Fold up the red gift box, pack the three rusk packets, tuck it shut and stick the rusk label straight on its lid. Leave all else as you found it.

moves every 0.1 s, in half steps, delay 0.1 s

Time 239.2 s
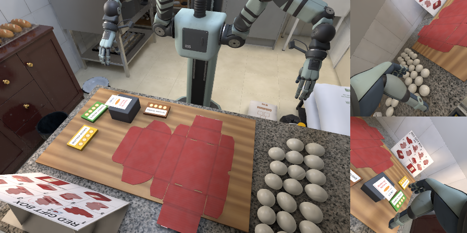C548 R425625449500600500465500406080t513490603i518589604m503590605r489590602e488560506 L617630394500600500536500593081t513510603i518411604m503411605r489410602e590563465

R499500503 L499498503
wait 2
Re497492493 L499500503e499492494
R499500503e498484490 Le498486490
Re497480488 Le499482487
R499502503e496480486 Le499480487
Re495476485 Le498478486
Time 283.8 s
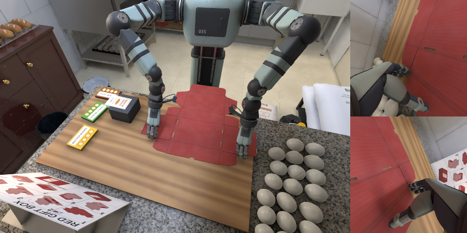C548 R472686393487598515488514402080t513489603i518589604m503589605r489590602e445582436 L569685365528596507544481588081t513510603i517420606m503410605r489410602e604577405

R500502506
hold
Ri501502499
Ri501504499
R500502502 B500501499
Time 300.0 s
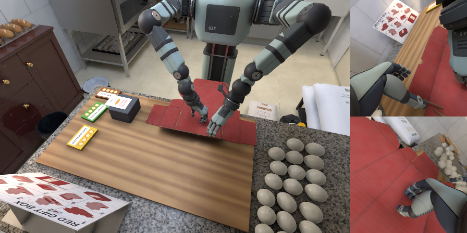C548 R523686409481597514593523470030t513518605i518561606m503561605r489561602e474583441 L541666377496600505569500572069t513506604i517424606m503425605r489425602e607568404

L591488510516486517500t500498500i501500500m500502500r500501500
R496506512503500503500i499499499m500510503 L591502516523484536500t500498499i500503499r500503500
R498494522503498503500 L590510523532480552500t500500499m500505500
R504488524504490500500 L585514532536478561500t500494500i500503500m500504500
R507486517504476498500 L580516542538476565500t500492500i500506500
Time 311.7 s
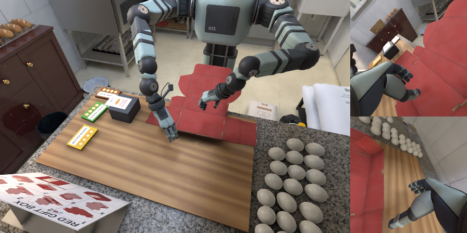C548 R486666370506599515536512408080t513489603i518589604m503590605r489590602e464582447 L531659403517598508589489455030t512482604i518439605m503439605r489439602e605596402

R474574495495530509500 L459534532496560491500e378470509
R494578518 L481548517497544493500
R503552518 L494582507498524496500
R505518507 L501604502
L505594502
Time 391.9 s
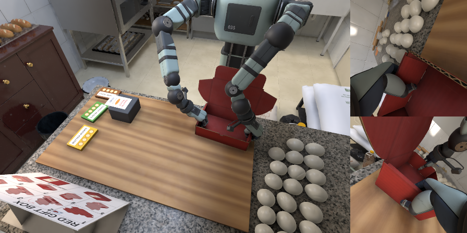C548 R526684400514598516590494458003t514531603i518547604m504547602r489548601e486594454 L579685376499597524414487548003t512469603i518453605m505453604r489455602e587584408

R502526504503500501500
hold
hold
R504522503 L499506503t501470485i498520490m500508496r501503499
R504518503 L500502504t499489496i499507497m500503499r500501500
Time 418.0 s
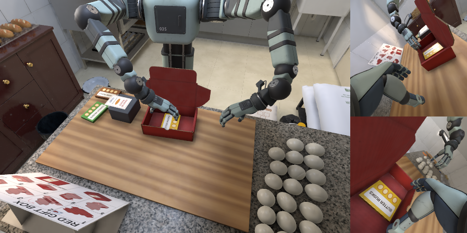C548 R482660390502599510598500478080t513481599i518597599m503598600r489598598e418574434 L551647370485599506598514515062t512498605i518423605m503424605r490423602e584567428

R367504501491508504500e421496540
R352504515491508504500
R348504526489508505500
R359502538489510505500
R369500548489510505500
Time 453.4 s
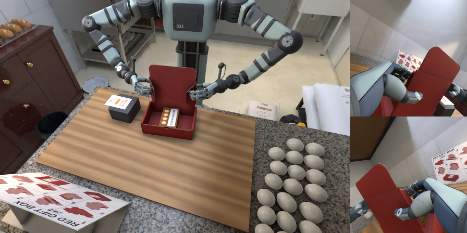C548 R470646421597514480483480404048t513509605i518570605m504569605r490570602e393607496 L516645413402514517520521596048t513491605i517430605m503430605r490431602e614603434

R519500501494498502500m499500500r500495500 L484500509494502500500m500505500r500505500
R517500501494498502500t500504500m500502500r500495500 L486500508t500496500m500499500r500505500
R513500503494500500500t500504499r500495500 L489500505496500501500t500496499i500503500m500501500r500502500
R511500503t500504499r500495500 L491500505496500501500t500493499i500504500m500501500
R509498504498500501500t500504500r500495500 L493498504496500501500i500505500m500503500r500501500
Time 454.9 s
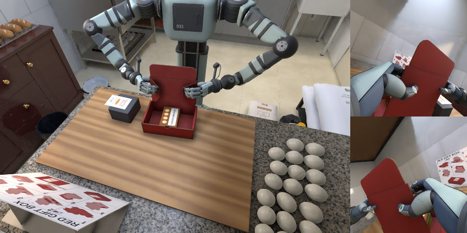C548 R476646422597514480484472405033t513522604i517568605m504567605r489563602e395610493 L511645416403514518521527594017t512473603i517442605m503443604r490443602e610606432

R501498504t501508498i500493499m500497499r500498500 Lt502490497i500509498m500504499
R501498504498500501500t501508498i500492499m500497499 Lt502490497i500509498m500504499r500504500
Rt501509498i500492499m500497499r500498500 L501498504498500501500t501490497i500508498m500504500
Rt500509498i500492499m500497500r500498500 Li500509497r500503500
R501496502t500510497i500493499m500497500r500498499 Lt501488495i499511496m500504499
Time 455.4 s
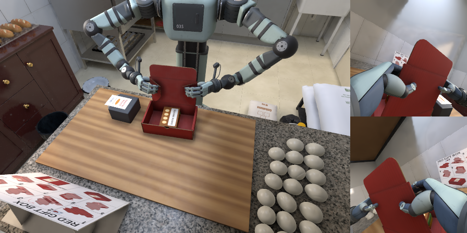C548 R476646422597514480484471405021t513528603i517563605m504562604r489560602e395610493 L511645417403514518521529593005t513466602i518447604m503450604r490448602e610606432

Rt501510497i500492499m500497500r500497499 L501498502t501487495i499512496r500502500
R501498502t502510497i500492499m500496500 Lt502485494i499513496m500505498r500502500
Rt502510497i500492499 Lt502484493i500514495m500505498
Rt502510496i500492498m500496499 Lt502482492i500515495m500506498r500502500
Rt502511496i500491498m500496499r500499500 Lt502481491i500516494m501507497
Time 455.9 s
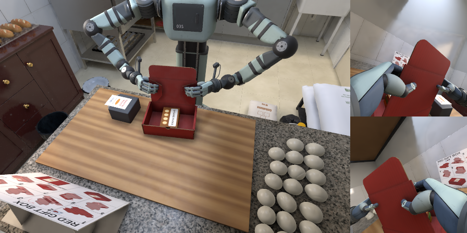C548 R476646422597514480484471405010t513534602i518557604m504557604r489557601e395610493 L511645417403514518521529593004t513466602i517448604m503451604r490451602e610606432

Rm500496499 Lt502480491
Rt501509497 Lt502478489i500517493m501508497r500502500
Rt501509497i499491498m500498500r500499500 Lt502477489i499517493
Rt501510496i499490497m500498500 Lt502476488i499518493
Rt502514494i499488496m500497499r500498500 Lt502475487i498519492m500509496
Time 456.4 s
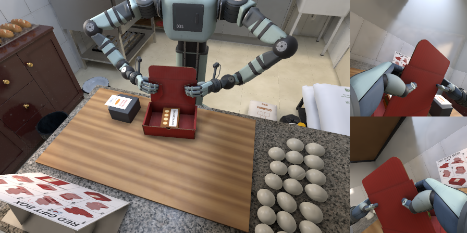C548 R476646422597514480484471405004t513537601i518555605m504553603r489556601e395610493 L511645417403514518521529594004t514467603i518448605m504451604r490453603e610606432

Rt502516493i500487496m500496499 Lt502474486i500519492m500510495
Rt503517492i500486495m500495499r500498500 Lt502473485i500520491m500511495r500501500
Rt503518491i500485494m500495498r501498500 Lt503472484i503520491
Rt503519490i500483494m500494498r501498500
Rr500498500 Lt500469482m501510495
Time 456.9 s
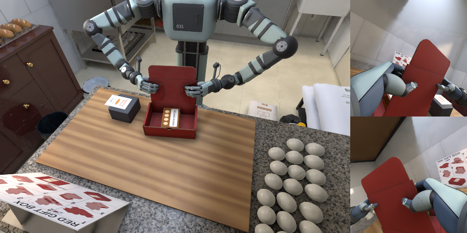C548 R476646422597514479484471406003t513538602i517554604m503552604r490553601e395610493 L511645416403514518521529594003t516467603i520450605m503453604r490455602e610606432

Rt503521489m500493497r500498500 Lt501468481i497521490
Rt503522488i499482493r500498500
Rt503523487i499481493m501493497r500497499 L498498501t501467479i498522489m502511494
Rt503524486i499480492m501492496
Rt503525486r500497499 Lt501466478i498523488m501512493
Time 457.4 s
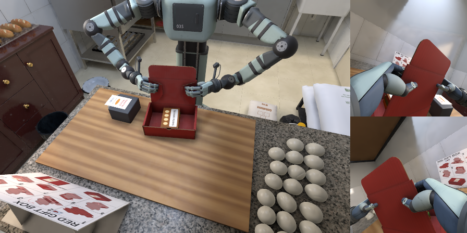C548 R476646422597514479484471406002t514537602i519554605m504551604r490550601e395610493 L511645416402514517521529594003t515467603i518450605m504452604r490455602e610606432

R503498503498498501500t503526484i497479491m500491496
Lt502465477i499524488m501513493
R502498501t503528483i498478490m500491496r500498500 Lm504513493r501504498
hold
R502500501502500499500t502517492i502487496m501494498r500499500
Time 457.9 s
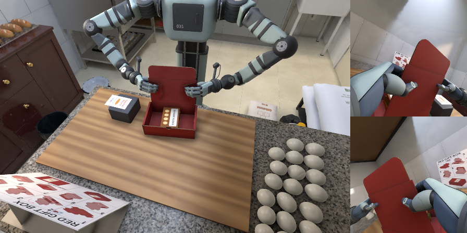C548 R476646422597514480485471406002t514538602i516554605m503551603r490548600e395610493 L511645416402514517521529594003t515467603i517450605m504453604r490456602e610606432

R502498499506498498500t498502499i495497499m499500500r500501500
R499498498510494499500t498500499i494500499m500501500 Lt501465477r500503498
R497500497512494499500i498501500m500502500r500502500
R488500495512496499500t499500499i499501500r500502500
R476498494516498498500i499502500m500502500r500502500
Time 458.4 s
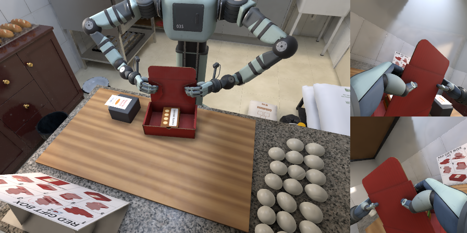C548 R475646422598514484487479403006t514534603i514555604m503552604r490549601e395608493 L511645416402514518521529594003t515467603i517450605m503453604r490457601e610606432

R456496498518500497500t499498500i498504500m500505500r500505500
R429490505520502498500t499488500i500510500m500510500r500509501
R415476509519502503500t499481500i502512500m500512501r500512501
R425454513513500511500t499475499i502513500m500513501r500513501 Lt500465477m501514491
R450440508512498522500t500482500i503511500m500511501r500513501
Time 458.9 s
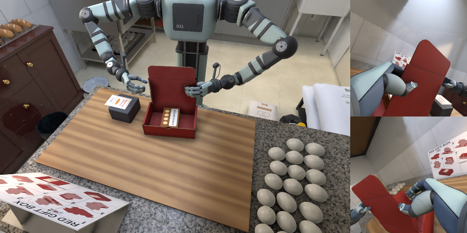C548 R459642422598516486487495401032t512520604i514566605m503564604r490560601e391600503 L510645416403514518521529594002t515467603i517450605m503453604r490457601e610606432

R481436499517498539500t500492501i503507501m500506501
R504440491523496552500i503502500
R511446487524496556500m501499500
R513452486526496555500i501497500 L502500499502500499500
R515456487526496555500 L502500499504500499500
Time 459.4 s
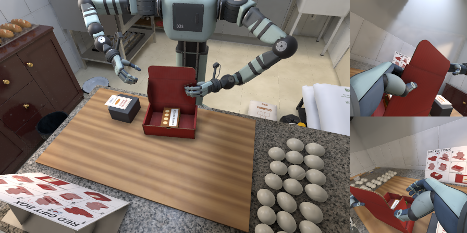C548 R456628420584554495489508401052t512507605i518573605m503571605r490571602e390590513 L510645416403514518521529594002t514467603i517450605m502454603r490457601e610606432

R520458490522494556500i500498500e514444403 L502498499510498497500t500465477m502514491r500502500
R528460494516488556500 L501498496518498497500
R539464499513482554500i500499500 L499500490522498498500
R554466501511478555500 L500500484522496496500
R570470505511474553500 L500502479522496496500t499465478i499522488r500501499
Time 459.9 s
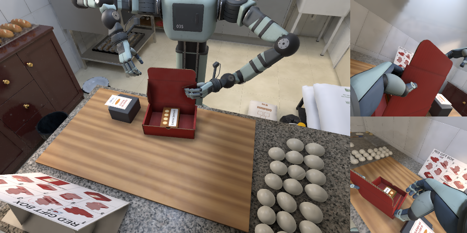C548 R462618419546588513492519402050t512508605i518571605m504571605r490571602e395573488 L510645414402513518520515597002t514467603i517451605m503453604r490456602e610604432

R583474508509474554500e612382409 L499502475524496495500
R593482505505474548500e631378432 L499502475522496496500
R600490501502474537500e633404448 L499502482516496498500r501506498
R609498497497472519500 L499502490512498499500
R618502490490470501500
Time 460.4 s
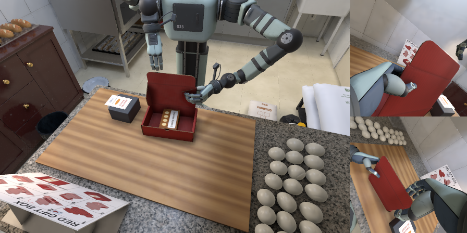C548 R485613419502597524507524403050t512508605i518571605m504571605r490571602e425545467 L510646408402513517517496599002t513467603i518451604m503453604r489454602e610599431

R603518490483474492500
R569542495478486494500 L498500501
R536548502481496497500
R512528505489500499500
hold
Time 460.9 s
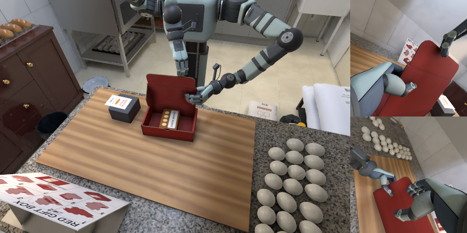C548 R505621416501600509521509403050t512508605i518571605m504570605r490571602e441544458 L510646407402513517517495598002t513467603i518451604m503453604r489455602e610598430

L499500504
hold
Lt499479490i499512495m501509495r501503499
R498502501500500500500r499501500 Lt500498500i500501500m500501500r500501500
R498502499498500501500 L499500504492500502500t500501500i500499500m500499500r500499500
R498502499 L499502504475502509500
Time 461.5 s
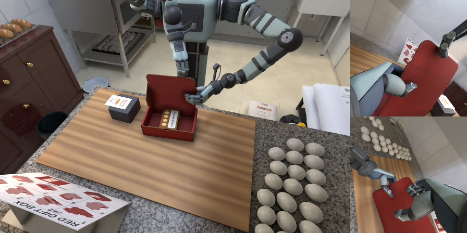C548 R505621416501600508521508403050t512508605i518571605m504570605r490571602e442544457 L510646407402513517516495598004t513468604i519451605m504452604r489454603e610598430

R498500499 L498504507460502513500t499501499i500500499m500500499r500499500
R496500495500500500500 L498506509452502515500i500500499m500499499r500498500
R498502492498500501500 L498508509448504514500t499505500i500498499m500496500r500495500
R498502492 L498508509444504516500t500510501i499494500m500490501r500492499e476568511
R497502490r500503499 L499510511446502515500t500513501i499491499m500488501r500488500e483574521
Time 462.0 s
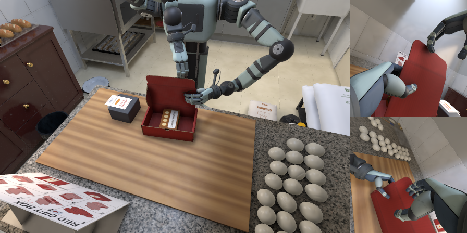C548 R505622415500600507521506402050t512508605i518571605m504570605r489570602e442544457 L510648408402508515517531594011t513470603i519444605m503450604r489452602e605610430

R497502488498500499500 L498512509450502516500t500513501i498488499m500487501r500486500e482572526
R497502488 L497514505454500515500t500513501i499486499m500488501r501488500e479570529
R497502488m499501500r500503500 L497514505456500512500t500509500i499489499r500490500e475566530
R495506483498500501500 L499512504463500510500m500496500e476554525
R495512474496500501500r500503501 L499506502475500507500e482536517
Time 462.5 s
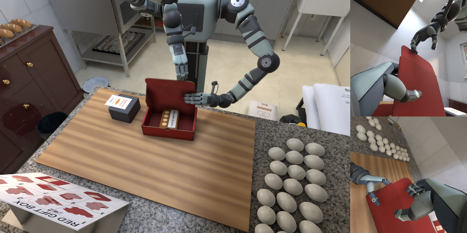C548 R504622411501600505521505402050t512508605i518571605m504570605r489570601e442545456 L510651409401502514511570570047t513488605i516424604m503432605r490435602e600628437

R495520468496500501500m499502500r500503501 L499500502487500506500i501501501
R495524468494500500500 Li501504501
R492530473492500500500 L499496502498500501500i503506501
R495534483490500501500e501530481 L499494502i504506501
R495538489486500502500m500503501 L501494504498500499500i504508501e507500504
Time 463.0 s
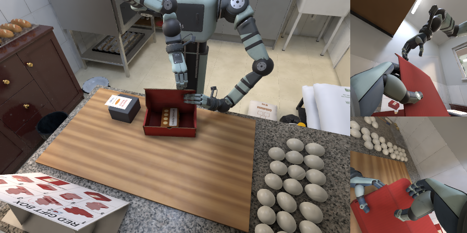C548 R503628403500600500521500402050t512508605i518571605m503569605r490570602e443550452 L510653409401500514509578562051t514490604i513421604m503431605r489432602e598634439

R496540495486500502500r499505500 L501496504497500497500i504508501e512500507
R498540501486500502500 L501498504495502495500e511498503
R499538504488502501500m500505501r500499500 L501498504495504495500t499497500i503503501
R498536509488500501500r500497500 L501500504496504495500t499489500i503507501m500503500
R499534511488500501500i499503500 L502502506498502492500t499481497i502512500m500505499
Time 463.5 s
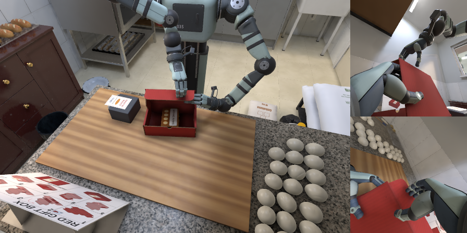C548 R503637401499599487521488403049t512508605i518569605m503571605r489574602e444556448 L510653409401504514512578561050t515491604i515425605m503431605r489432602e601633440

R500536515484500502500m500499500 L501502504498502492500t499476495i502517499m500507499
R499536519478500504500m500498500 L501502502496504493500t499484496m500504499
R502528520480500503500t500504500i500497501m500499500r500497500 L501502502496504495500t497495499i502513500m500500501
R502516514490500503500t501508499i501493500m500498499r500495500 Lt496502501i502511500m500497501
R500508506i501491500 Lt495505501i502508500
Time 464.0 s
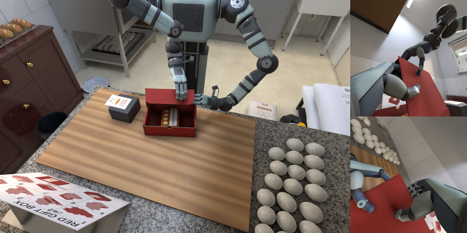C548 R503645404496595469522471407053t512508605i517574605m503573606r489570602e452560444 L510655410402509516517578560031t518477603i515429605m503437605r489432602e602630439

Rt501506500i501492500 Lt495506501i502507500m500497500
Rt500506500 Lt495506501i502505500
Ri500494500 L501500502499502498500t495500500i502506500m500504500r500508500
L501498502513500494500t496488497i502512499m500508499
Rt500505500 L501494502529498492500t498476493i502519498m500511498
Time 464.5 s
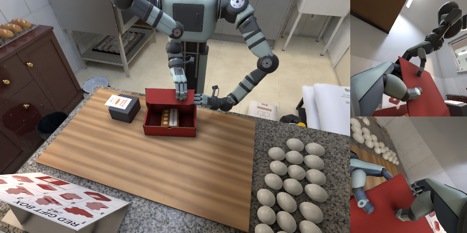C548 R503645404496595469521471407050t512509604i518573605m503571605r489567602e453560444 L510654410402510516517578561038t518482604i516429605m503434605r489433602e603630439

Rt500503500i500495500m500501500 L500490500537498490500t500469488i501523496m500510497e532470503
Rt500502500i500496500 L498488501539498489500t500473489i500521496m500509498r500503500
Rt500501500 L500490500541496491500t499478490i500520495m500507499r500505500
L499490496541496491500i501519495m500506499r500506500
L498490494543496490500t498482491i501519494m500505499r500506500
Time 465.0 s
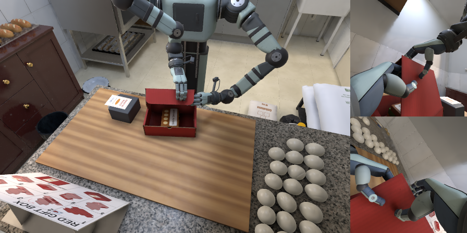C548 R503645404496595469521471407051t512508604i517573605m503572605r489566602e453560444 L510653410402512517521551584007t518464600i516440605m503449602r489441602e610622440

Rt500502500 L498490494543494492500t499481490m501505499r500505500
L497490497543494492500t500479489i500518494r500504500
L496490495543494492500i500517495m500504500r500503500
L496490493542494493500t502477488m500505499r500503500
L496490493542494493500t503476487m500507497
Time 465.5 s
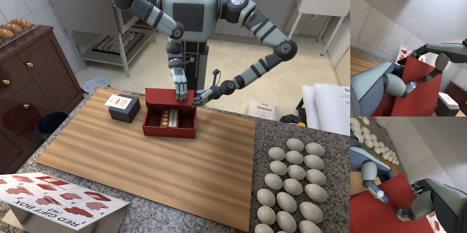C548 R503645403496595469521471407050t512510604i517574605m503572605r489566602e453560444 L510651408402513517518507598003t515465601i518446604m503452603r489449602e617612440

L496492495528496496500t504475486m501508496r500503500
Ri501496500 L497494497510498499500t505474486m501510496
Rt500498500m500499500r500505500 L498496499502500499500
L496494499t506474485e501504502
Ri502495501r500504500
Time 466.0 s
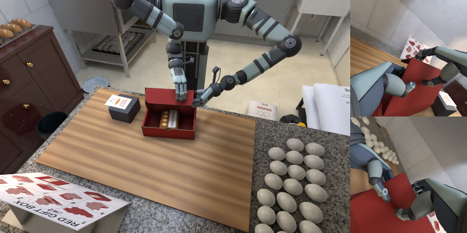C548 R503645403495595469521471407050t512510604i516574605m503572605r489567602e453560444 L510651408402514517516489598003t514464602i518448604m504450604r489452602e618609440

Ri502494501m500499501
Ri502493501 Lt507474484m500512494
R499498502500500500500 L499498502500500500500
Ri502493500
hold
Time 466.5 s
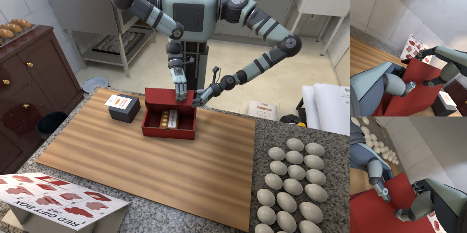C548 R502645403495595469521470407050t512508604i517572606m503571606r489571602e453560444 L510651408402514517516489598002t514464602i518448604m504450604r489452602e619610440

Ri501494500 Lt508474484
hold
R503502510 L496496499
R504504513502498499500 L494494500499502502500
R504504515i500494499 L493494498
Lt509474484i498513496m500512494
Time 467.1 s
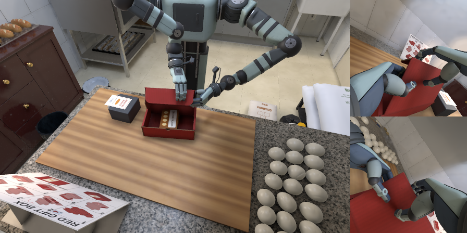C548 R502645403495595469521470407050t512508604i518571606m503571606r489571602e453560444 L510651408402513518516489598002t515464602i518448604m504451604r489452602e618610440

L494496500498500501500
hold
Lt509473483i500511496
R504500505502498499500
R500506494508496500500i501495500 L495500491512498497500
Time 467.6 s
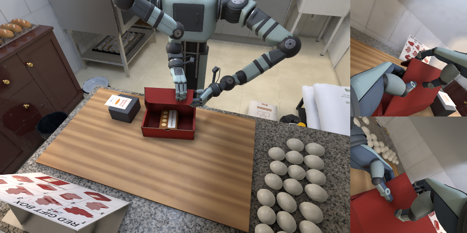C548 R502645404495595469521471407049t512508604i517570605m503571606r489571602e453560444 L510651408402513518516490598002t516465602i517449605m502452604r489452602e618610440

R494512479516494498500 L495502483524494495500
R491516469522494496500 L494506477529494494500
R491518467524494497500 L494508477531494493500t509472482i499513495m502513493r500501500
R493522469528496496500i500496501 L495510476533492493500r500502500
R496526472532498497500 L497512476535492492500
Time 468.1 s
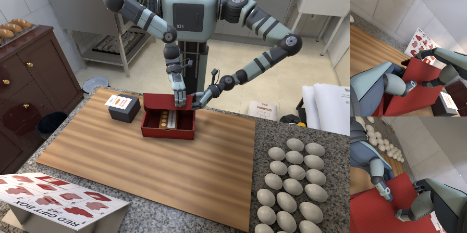C548 R501649397498599485524486404050t513508604i518569605m503570606r489571602e444563445 L509653403402514516511467594001t517464602i518448605m503451604r489453602e617606437

R497528474534498497500 L495514476537494490500
R497528476536498496500t500501501i500496500 L496514478537494490500
R496530478536500496500 L497516480534494488500
R497530482534500497500 L497516482532494489500
R498528486530500496500 L498516486528496490500t507473483m500514492
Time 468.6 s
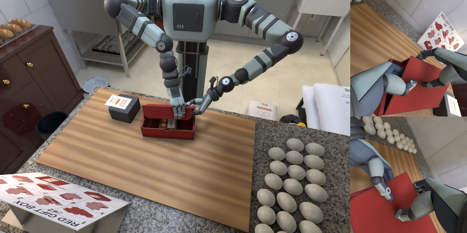C548 R500657390501598518524517404050t513507605i518571606m503570606r489571602e447570442 L508658397403517515502438579001t518463602i517448605m504452604r489453603e612601432

R499526490524498497500 L497514488525496491500
R498522494522498498500 L497512490523496492500i499513496m500515492r501504498
R499520496520500498500 L498510492521498494500e482500488
R500514500514500498500i501495499 L498506492513498496500
Rt499502499
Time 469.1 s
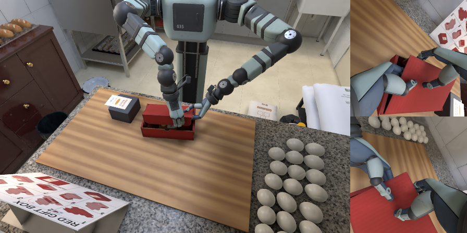C548 R500662387503593537525535410050t513507605i518571606m503570606r489571602e453575439 L508661394403520516495424565000t519463602i517448605m504451604r490454602e609599430

hold
L498502499502500499500
Ri500495500
L498498501500500500500
hold
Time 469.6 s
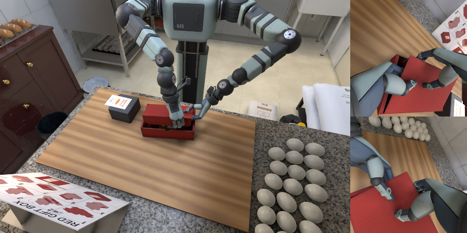C548 R500662387504592539525537411050t513507604i518571605m503570606r489571602e455576439 L508661394404521516494423563000t518463602i516449605m504452604r490455602e609599429

Rt499503500 Li500512495m501516490r500503499
hold
L499498502500500500500
Rt499503501 Lm502515491r500501499
hold
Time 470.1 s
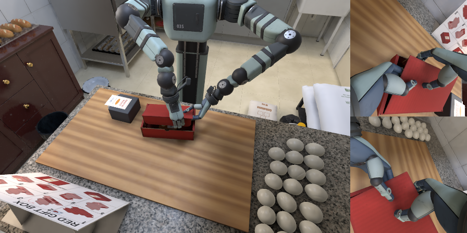C548 R500663387504592540525537411050t513507604i518571605m503570606r489571602e455576439 L508661394404521516494423564000t518463602i516448605m501452604r489454603e609599430

Rt499504501
Li501512496m499517489r500502499
Rt499504500i500495501
Lt505475485
R499502504 Lt503487494i499506498m499508496r500501500
R497502503 L499500498502500501500t500501500i499500500m501500500r500499500
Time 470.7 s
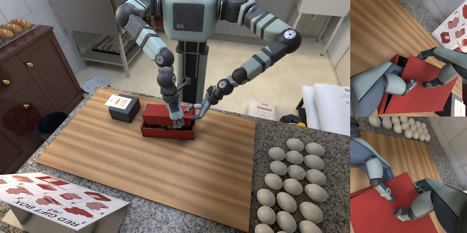C548 R500662387504592540525537411050t513507605i517570606m503570606r489571602e455576439 L508661394404521516494423564001t519463602i517448605m505451604r490454603e609599430

R494504502t499504500 Lm501499500
L502498499i500499500m501499500r500499500
R494502502t498505499i501496499 L511496501502500499500t501500500r500499500
L525494499t501501500i500499500m501499500r500498499
R497504503t497506499 L549492497t500506500i500495499m501495499r500494499
